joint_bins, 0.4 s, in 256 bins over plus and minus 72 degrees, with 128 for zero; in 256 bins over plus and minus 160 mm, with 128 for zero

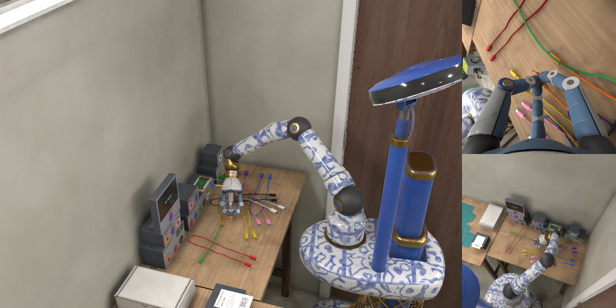R joints 48 54 37 84 6 69 60, 528 -69 890, -8 63 -77, 11 -76 -64, 1, tips 0 -5 143, 11 3 146, -10 2 146. Torso joints 508. Base. Camera 140 1453 2189, 20 -82 -54, -98 -21 -4

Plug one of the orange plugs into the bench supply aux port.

130 126 128 128 130 129 129 3 128 127 129 129 129 129 128 129 129 128 128 128 128
